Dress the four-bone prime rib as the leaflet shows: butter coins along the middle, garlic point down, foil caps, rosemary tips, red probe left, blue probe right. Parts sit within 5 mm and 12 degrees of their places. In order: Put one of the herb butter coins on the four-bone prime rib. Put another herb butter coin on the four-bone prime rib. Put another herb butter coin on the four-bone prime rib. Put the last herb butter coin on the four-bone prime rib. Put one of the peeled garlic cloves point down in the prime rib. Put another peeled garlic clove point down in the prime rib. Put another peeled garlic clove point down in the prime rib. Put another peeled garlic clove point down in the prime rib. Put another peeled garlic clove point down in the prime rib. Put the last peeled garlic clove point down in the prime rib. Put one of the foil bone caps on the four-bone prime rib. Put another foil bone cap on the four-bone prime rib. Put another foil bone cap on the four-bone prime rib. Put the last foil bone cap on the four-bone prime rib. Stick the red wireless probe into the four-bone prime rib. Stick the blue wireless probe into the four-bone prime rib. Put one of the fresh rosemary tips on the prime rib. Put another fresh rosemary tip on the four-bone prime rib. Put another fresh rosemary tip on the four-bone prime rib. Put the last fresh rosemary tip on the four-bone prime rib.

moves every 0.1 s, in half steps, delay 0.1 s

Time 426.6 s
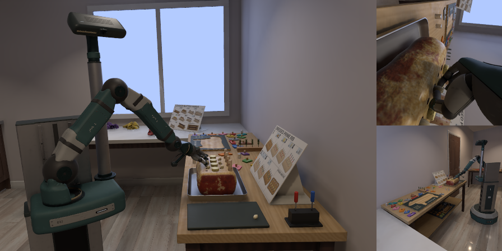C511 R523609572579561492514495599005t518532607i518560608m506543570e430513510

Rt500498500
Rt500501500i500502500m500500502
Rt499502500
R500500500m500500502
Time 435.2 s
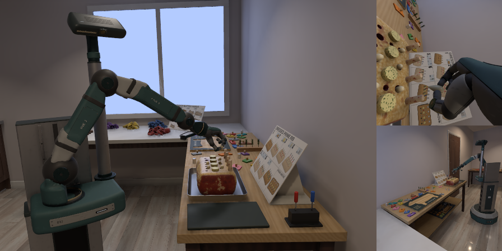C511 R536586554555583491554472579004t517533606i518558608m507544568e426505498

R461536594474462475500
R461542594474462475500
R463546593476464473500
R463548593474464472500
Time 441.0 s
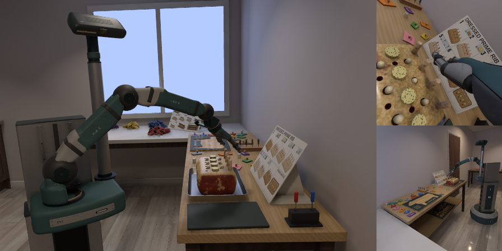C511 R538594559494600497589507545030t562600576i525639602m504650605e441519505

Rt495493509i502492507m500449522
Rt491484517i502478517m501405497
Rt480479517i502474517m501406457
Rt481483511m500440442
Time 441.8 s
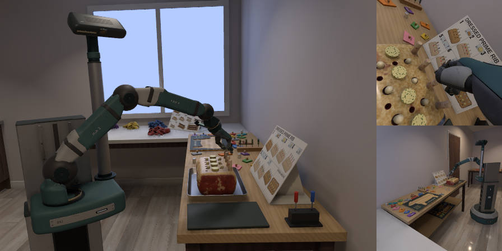C511 R538594559494600497589507545000t533581593i529611621m505539568e441519505

R497500500
R476500497500498500500
R458504495t499499500
R454510493500498500500
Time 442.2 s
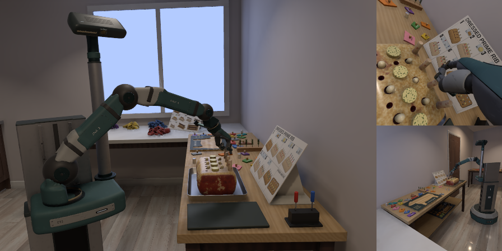C511 R535594559494600497588507546000t534579594i529610621m505540564e438516504

R462518497
R480516499499498501500
hold
R499500499500500500500
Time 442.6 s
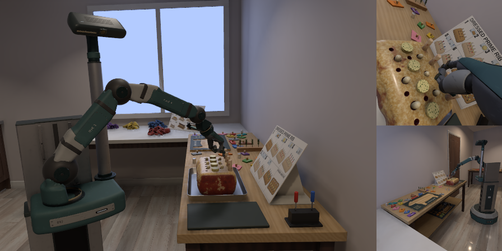C511 R529597558494600497588507547000t533578594i529610621m505540564e435514503

hold
hold
R481518509500498500500
R467532517500494500500
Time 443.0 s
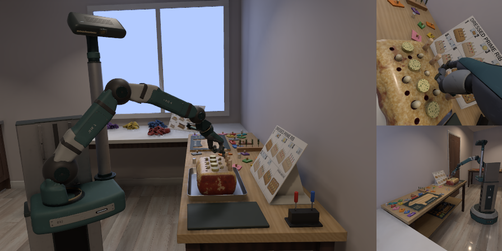C511 R528598558494600497588507547000t533578594i529610621m505540564e434513504

R474530513
R491518505
R500512500
R501506501
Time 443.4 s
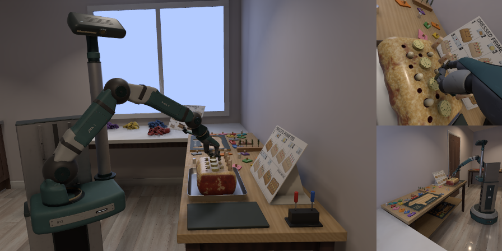C511 R524603560494600497587507550000t533578594i529610621m505540564e434513504

R501502501
R506502503
R508502503
R507502502
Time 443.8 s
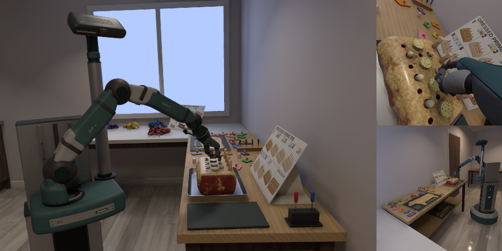C511 R525604561494600497587506550000t533578594i529610621m505540564e435514505

R506502500
hold
R500498500
R499494499
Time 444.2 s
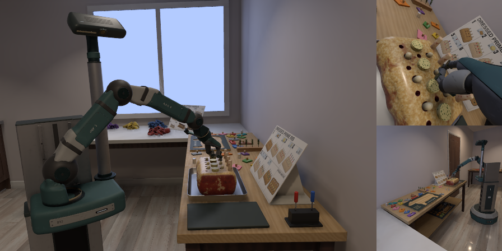C511 R526604561494600497587506549000t533578594i529610621m505540564e435514505

R499486499i499500501
R502476496
R503474476500504500500
R502476455500508500500i500499500
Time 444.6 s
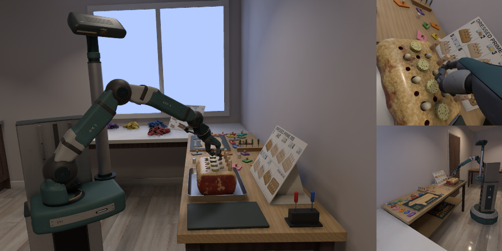C511 R526600560494600497587507549000t533578594i528610622m505540564e434513504

R503482438500510500500i501500499
R503490432499510501500
R504496442499510501500
R504500456500508500500
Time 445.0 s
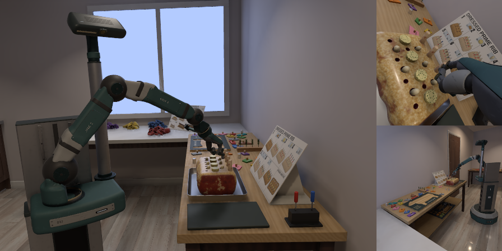C511 R527597548494600497590507543000t533578594i529610621m505540564e432509498

R501500475
hold
hold
hold
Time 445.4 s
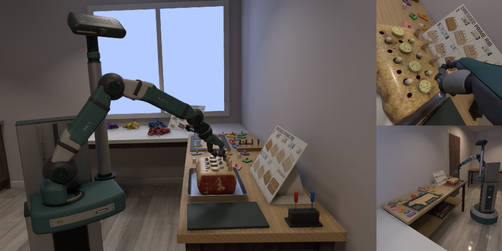C511 R527597544494600497591507540000t533578594i529610621m505540564e431508497

R494516508500498500500
R488532514500496500500
R489532512
R497520506
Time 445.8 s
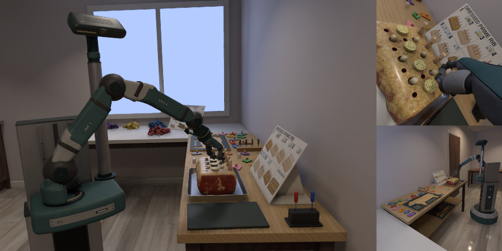C511 R525602546494600497590507542000t533578594i529610621m505540564e432509498

R499512501
hold
R496502501
R494502503
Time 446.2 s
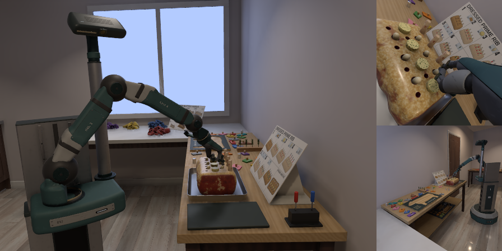C511 R525604546494600497591507542000t533578594i529611621m505540564e432510498

R493500504500498500500i499499501
R491500505
hold
Ri500498501
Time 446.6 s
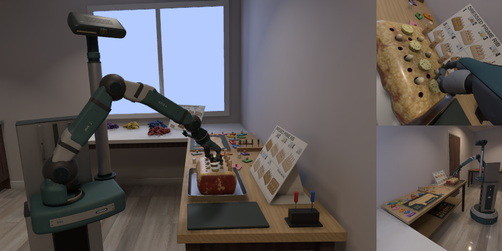C511 R524604547494600497590506543000t533578594i528611621m505540564e431509499

R500498500
R500494500
R500486500
R496478498
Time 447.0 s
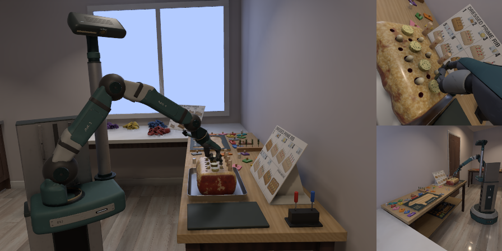C511 R524602547494600497590507543000t533578594i528609622m505540564e431509498

R472472493500498500500i500501499
R445472487
R440482484500498500500
R451494488499498501500
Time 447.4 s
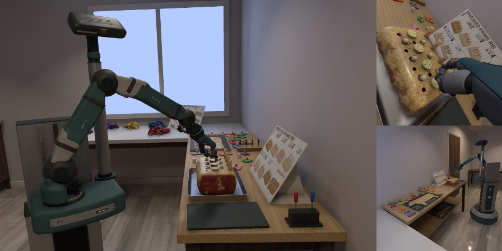C511 R515597544495600497590506544000t533578594i528610621m505540564e423503495

R473500494
hold
hold
R500500500500500500500
hold
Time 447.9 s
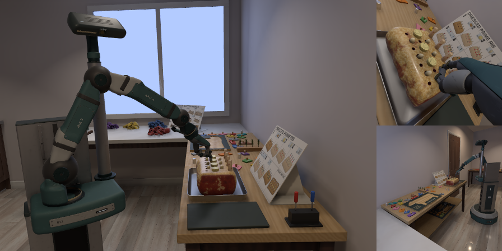C511 R511597544494600497589507544000t533578594i528610621m505540564e420502494

R499502501
R494518508500498500500
R488532514500496500500
R491530511
R496518504
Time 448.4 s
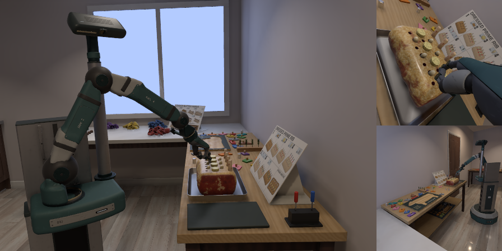C511 R510602545494600497588507546000t533578594i528610621m505540564e422503496

R499510501
R499506501
R496504501
R493502504500498500500
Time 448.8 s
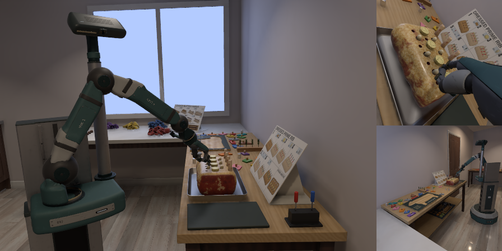C511 R509604546494600497588507546000t533578594i528610621m505540564e422503496

R491500505
R491500505i501499501
hold
hold
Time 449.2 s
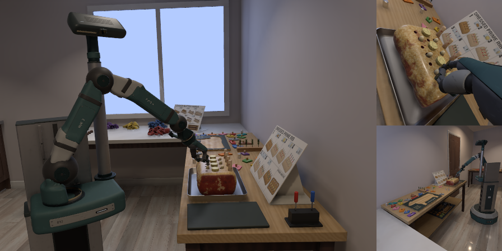C511 R508604547494600497588507547000t533578594i529611621m505540564e421503496

R499498501
R499494501
R500486500
R503478503500498500500
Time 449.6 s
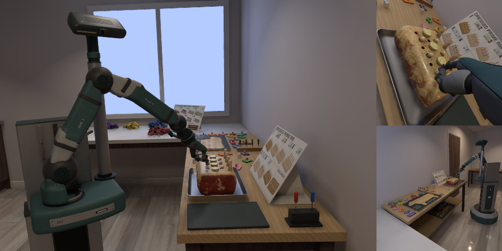C511 R508603547494600497588507547000t533578594i529610622m505540564e421502496

R512472525500496500500
R523472549500494500500
R526484555500492500500
R519496548500494500500
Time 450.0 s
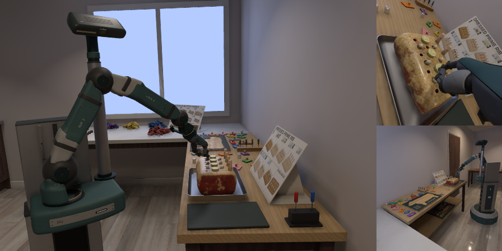C511 R511598554494600497586507550000t533578594i529610622m505540564e423504499

R510498526
R502498509
hold
R499500501
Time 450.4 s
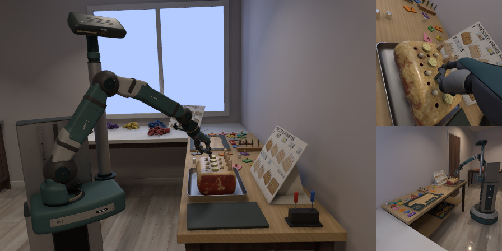C511 R513597558494600496585507551000t533578594i529610622m505540564e425506501

R499504501
R493518507500498500500
R487530512500496500500
R488530508
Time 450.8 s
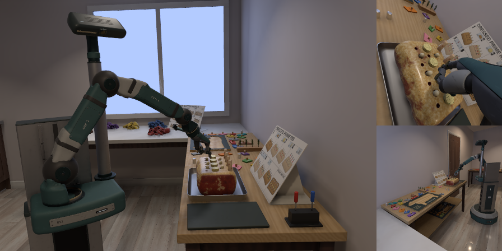C511 R512600559494600496585507552000t533578594i529610622m505540564e425506502

R496520504
R500510500
R500506500
R496504501i500501499
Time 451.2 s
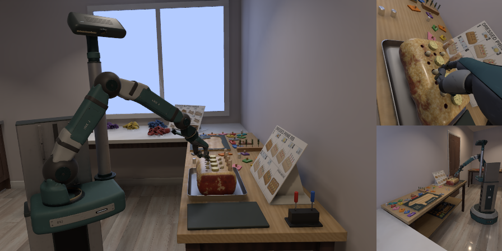C511 R511604560494600497585507553000t533578594i529610622m505540564e426507502

R491502505500498500500
R490502507i499500500
R491500505499498501500i499499500
R494500503
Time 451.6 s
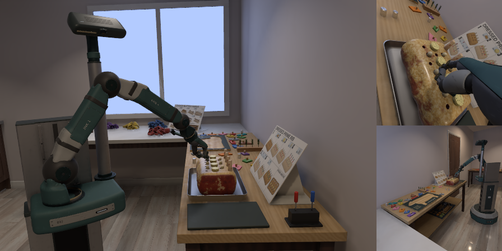C511 R510604561495600497584506554000t533578594i529612621m505540564e425507502

Ri500498501
R500498500
R500494500
R500486500i501498501
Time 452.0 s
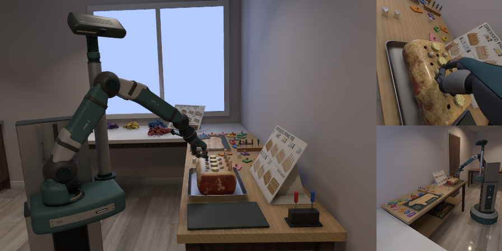C511 R509604561494600496584507554000t533578594i528610621m505540564e425507502

R504478502
R528474515i501500500
R554476530i500501499
R574484540
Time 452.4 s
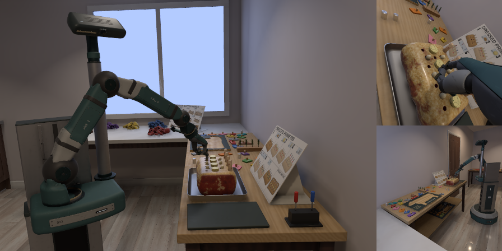C511 R513599564494600496584507554000t533578594i529609622m505540564e428509504

R580492544
R568498536501502499500
R548500526
R525498513
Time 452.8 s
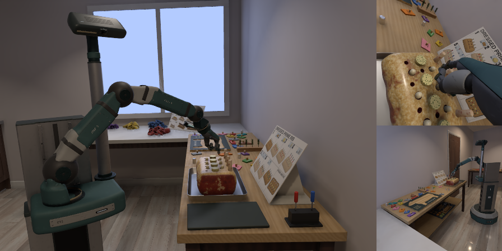C511 R528598572493600496584508553000t533578594i529610621m505540564e438519510

hold
hold
hold
R491518508500498500500
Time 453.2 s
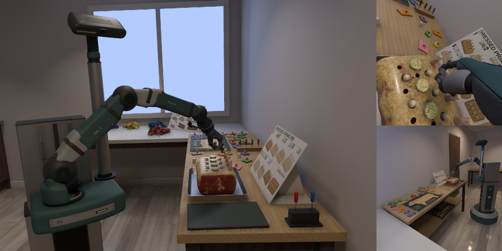C511 R530597573494600496584507553000t533578594i529610621m505540564e439520511

R484532515500496500500
R487530512
R494520505
R499512501
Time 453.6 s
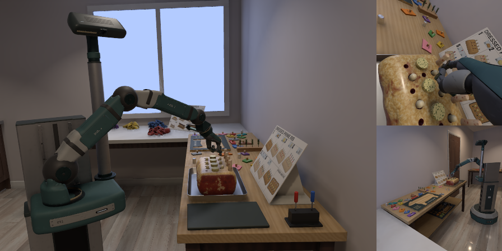C511 R528603575494600496583507555000t533578594i529610621m505540564e439521512

R499506501
R496504501
R494502500
R493500501500498500500i500499501
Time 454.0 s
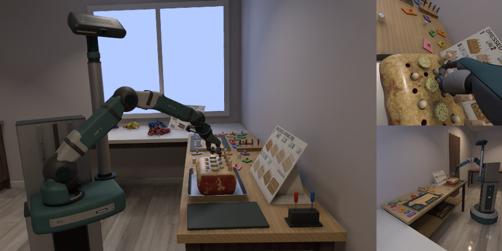C511 R528604575494600496583507555000t533578594i529611621m505540564e439521512

R493500501
hold
Ri500498501
R500498500
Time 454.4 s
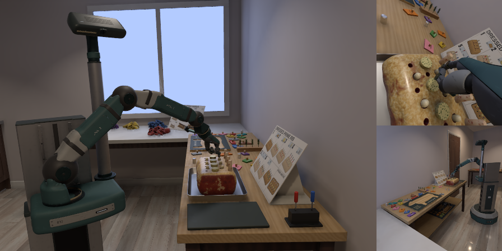C511 R526604576495600496583506555000t533578594i529611621m505540564e438520512

R500494500
R500486500
R500478494
R500476467500504500500i500500499
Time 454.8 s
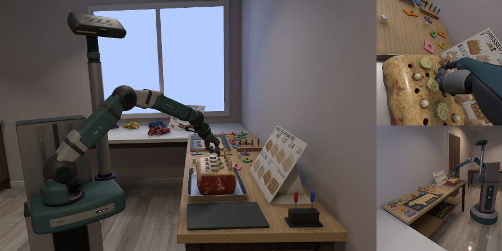C511 R526602576494600496583507556000t533578594i529609622m505540564e437519511

R500480441500508500500i500501499
R500484422500512500500
R501488412499514501500i500501500
R502492409499514501500
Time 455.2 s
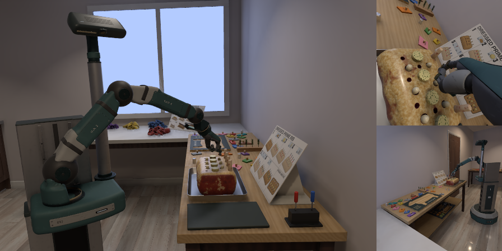C511 R526598563494600497586506550000t533578594i529610621m505540564e434513504

R503498411500514500500
R504500427500512500500
R501500445499508501500
R502500469
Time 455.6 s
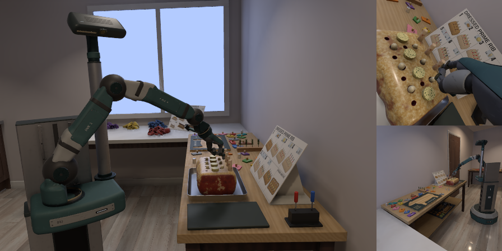C511 R527597546494600498591507541000t533578594i529610621m505540564e431509497

hold
R500500497500500500500
hold
R500502500
R494516508500498500500
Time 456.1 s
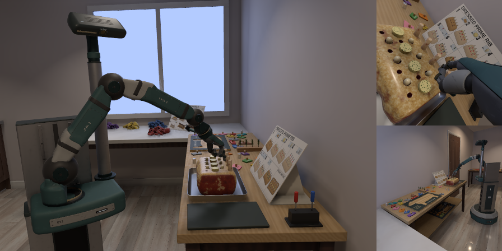C511 R527597544494600497591507540000t533578594i529610621m505540564e431508497

R489530515
R491530511500498500500
R496520504
R499512501
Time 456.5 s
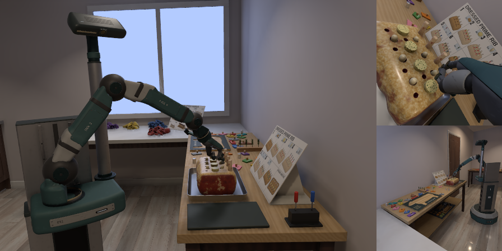C511 R526603546494600497591507542000t533578594i529610621m505540564e432510498

R500506500
R497502503
R493502504500498500500
R491502505
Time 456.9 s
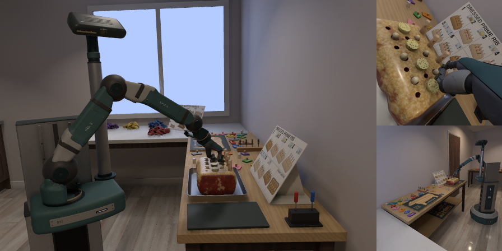C511 R525604546494600497591506542000t533578594i529610621m505540564e432510499

R491500505
hold
Ri500499500
R500498500
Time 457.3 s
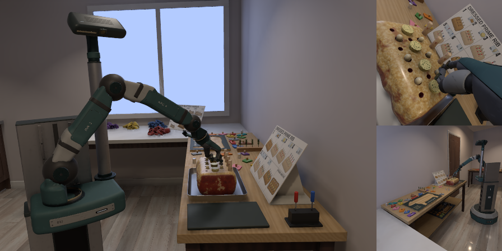C511 R524604547494600498590506543000t533578594i529611621m505540564e431509499

R499494499i500499500
R499486499
R500478506499498501500
R508474536500494500500
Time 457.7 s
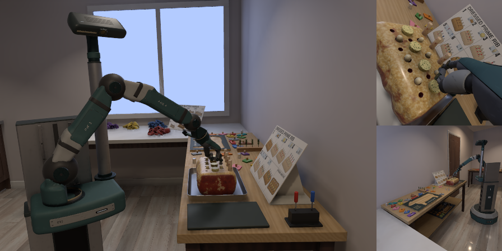C511 R524602547494600497590507543000t533578594i529609621m505540564e431509498

R519476569500490500500
R524484592500488500500
R524492597500488500500
R520498585500490500500
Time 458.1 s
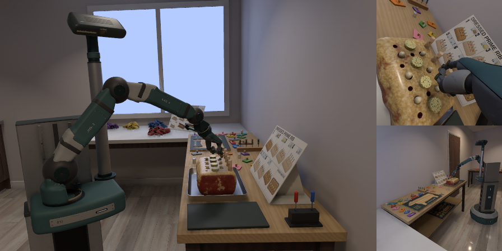C511 R528598562494600496587507549000t533578594i529609621m505540564e436516506

R514500563501492499500
R507500534501496499500
hold
R499498501
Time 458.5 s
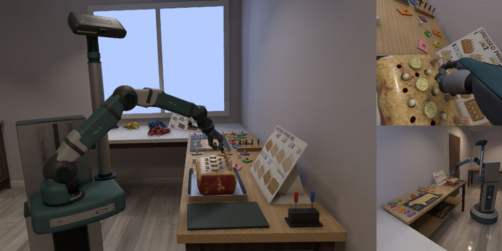C511 R530598573494600496584507553000t533578594i529609621m505540564e439520511

hold
hold
hold
R490516507500498500500
R482532513500496500500
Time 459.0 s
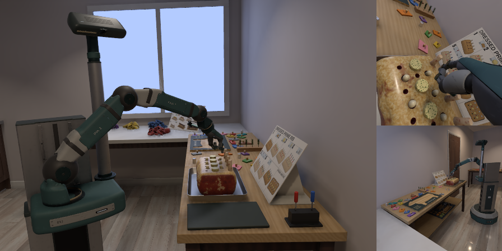C511 R530599574494600496584507554000t533578594i529609621m505540564e439520511

R487532512
R494520505
R499512501
R500506500
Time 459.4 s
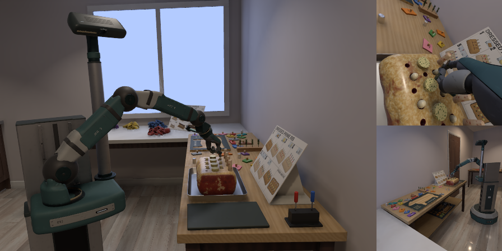C511 R528604575494600496583507555000t533578594i529609621m505540564e439521512

R497504500
R493502501
R493500504500498500500
R494500503i500499501
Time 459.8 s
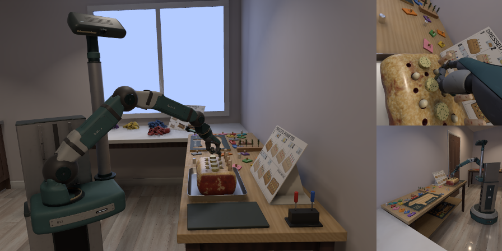C511 R527604576494600496583507555000t533578594i529610621m505540564e438521512

R496502501
hold
R500498500
R501494499
